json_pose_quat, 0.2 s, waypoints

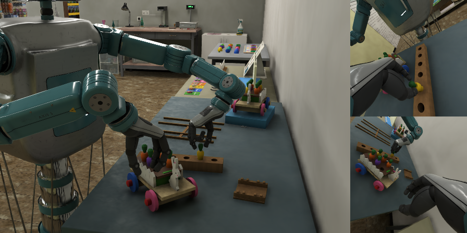R 540 -211 1042, 0 1 -100, 45 90 1, 30, tips 15 25 124, 24 69 125, 6 69 125. L 498 187 939, 0 0 -100, 65 76 0, 14, tips 15 -26 124, 15 -68 125, 6 -43 74. Base. Camera 930 -806 1403, -45 84 -32, 88 47 0
{"right": {"position": [0.540, -0.211, 1.042], "rotation": [0.001, -0.229, -0.973, -0.003], "gripper": 0.030, "thumb": [0.015, 0.025, 0.124], "index": [0.024, 0.069, 0.125], "middle": [0.006, 0.069, 0.125]}, "left": {"position": [0.498, 0.187, 0.939], "rotation": [0.001, 0.344, 0.939, -0.001], "gripper": 0.014, "thumb": [0.015, -0.026, 0.124], "index": [0.015, -0.068, 0.125], "middle": [0.006, -0.043, 0.074]}, "base": [0.000, 0.000, 0.000]}

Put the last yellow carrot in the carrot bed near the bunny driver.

{"right": {"thumb": [0.016, 0.024, 0.125]}, "left": {"gripper": 0.009, "thumb": [0.015, -0.030, 0.124], "index": [0.015, -0.063, 0.125]}}
